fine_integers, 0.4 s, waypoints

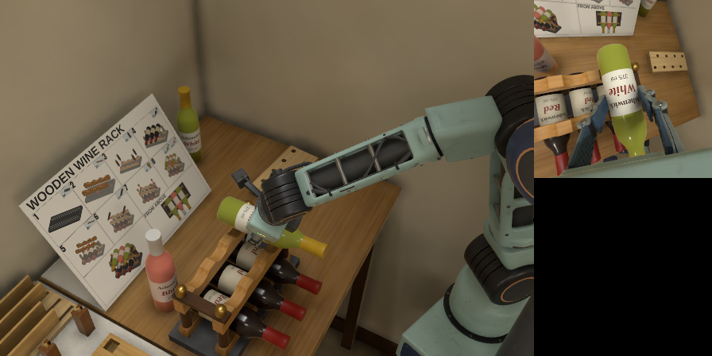R 419 247 205, 49 -23 -84, 31 -85 42, 57. Base. Camera -145 724 1070, 53 -47 -71, -65 -76 0
41944,24713,20482,26533,5920,6351,5696,0,0,0

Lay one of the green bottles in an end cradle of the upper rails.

41920,24708,20378,26515,5881,6333,4538,-8,18,1
